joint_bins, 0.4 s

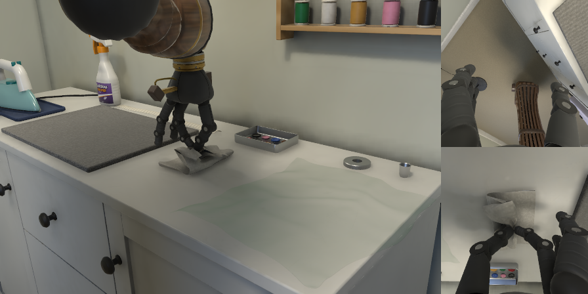R joints 29 16 57 14 -87 -59, 600 -392 41, 0 0 -100, 64 77 0, 0, tips 0 -11 145, 23 77 145, 0 7 147, -23 77 145. L joints 49 0 57 0 -106 90, 699 238 229, 0 0 -100, 0 -100 0, 126, tips 0 76 145, 23 -74 147, 0 -74 147, -23 -74 147. Torso joints 897. Camera -186 -430 314, 94 -2 -34, -3 -100 -4

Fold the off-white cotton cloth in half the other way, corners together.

127 128 130 129 127 128 27 128 112 130 128 140 122 128 147 131 128 139 122 127 128 130 128 127 128 255 128 128 128 128 128 128 128 128 128 128 128 128 128
